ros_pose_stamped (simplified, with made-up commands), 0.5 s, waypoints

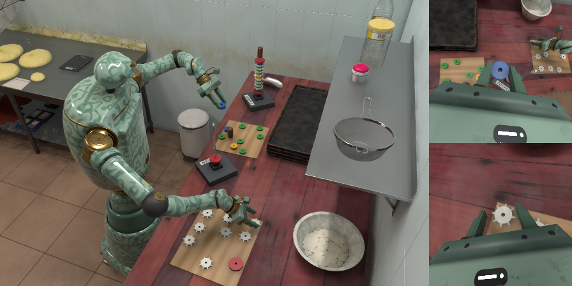R 656 -247 844, 71 10 -70, 14 -99 0, 62. L 497 167 1147, 59 -37 -71, -53 -85 0, 35. Base. Camera 614 -1205 2120, -9 75 -66, 100 8 -4
right_pose: {position: {x: 0.6560, y: -0.2468, z: 0.8440}, orientation: {x: -0.920, y: -0.066, z: -0.386, w: 0.028}}
right_gripper: {position: 0.0625}
left_pose: {position: {x: 0.4970, y: 0.1674, z: 1.1473}, orientation: {x: 0.891, y: -0.252, z: 0.363, w: 0.104}}
left_gripper: {position: 0.0347}
base: {forward: 0.0000, left: 0.0000, turn_left: 0.000}

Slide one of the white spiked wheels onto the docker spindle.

right_pose: {position: {x: 0.6558, y: -0.2466, z: 0.8439}, orientation: {x: -0.920, y: -0.066, z: -0.385, w: 0.028}}
left_pose: {position: {x: 0.4468, y: 0.1002, z: 1.1435}, orientation: {x: 0.889, y: -0.243, z: 0.365, w: 0.132}}
left_gripper: {position: 0.0305}
base: {forward: 0.0001, left: -0.0002, turn_left: 0.000}
